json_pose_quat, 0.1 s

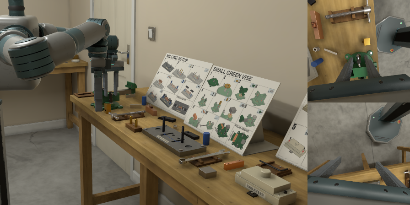R 375 -370 189, 0 0 -100, 0 100 0, 128. L 453 194 86, 0 0 -100, -94 -33 0, 42. Base. Camera 343 -1667 535, 17 95 -26, 98 -17 2
{"right": {"position": [0.375, -0.370, 0.189], "rotation": [0.001, 0.000, -1.000, 0.000], "gripper": 0.128}, "left": {"position": [0.453, 0.194, 0.086], "rotation": [0.000, -0.816, 0.577, 0.001], "gripper": 0.042}, "base": [0.000, 0.000, 0.000]}

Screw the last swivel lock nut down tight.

{"left": {"position": [0.460, 0.197, 0.088]}}
